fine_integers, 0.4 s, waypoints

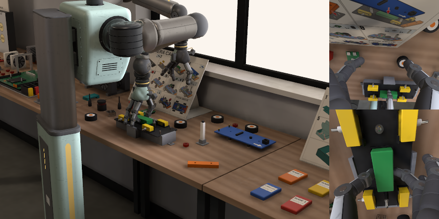R 285 92 849, -1 -3 -100, -97 -26 2, 28, tips 0 -24 144, 23 77 145, 0 22 146, -23 77 145. L 536 204 960, 1 0 -100, 26 -97 1, 75, tips 0 47 144, 23 -103 129, 0 -46 146, -23 -103 129. Base. Camera -624 -1819 1623, 44 83 -33, 88 -47 0
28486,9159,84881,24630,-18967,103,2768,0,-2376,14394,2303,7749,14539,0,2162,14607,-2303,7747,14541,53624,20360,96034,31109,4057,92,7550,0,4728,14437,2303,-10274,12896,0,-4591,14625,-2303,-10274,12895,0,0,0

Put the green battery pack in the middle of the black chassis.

28549,9126,85845,24616,-18961,108,1307,0,815,12810,2303,7713,14554,0,-2557,11706,-2303,7711,14556,53621,20336,96080,31126,4059,94,7596,0,4774,14436,2303,-10286,12920,0,-4627,14625,-2303,-10287,12920,-18,11,1
